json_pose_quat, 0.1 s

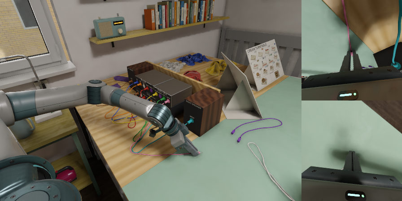R 567 -690 16, 0 9 -100, -100 -3 0, 2. L 588 -279 17, 33 -47 -82, 82 58 0, 10. Base. Camera 98 -420 595, 69 50 -53, 56 -83 -7
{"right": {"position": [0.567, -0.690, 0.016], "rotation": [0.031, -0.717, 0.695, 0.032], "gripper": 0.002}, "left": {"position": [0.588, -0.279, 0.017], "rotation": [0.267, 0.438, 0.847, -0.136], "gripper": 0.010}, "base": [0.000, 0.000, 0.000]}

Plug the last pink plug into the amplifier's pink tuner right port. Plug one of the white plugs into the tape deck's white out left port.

{"right": {"position": [0.567, -0.688, 0.031], "rotation": [0.031, -0.717, 0.695, 0.033], "gripper": 0.000}, "left": {"position": [0.581, -0.271, 0.032], "rotation": [0.266, 0.439, 0.847, -0.136], "gripper": 0.000}}
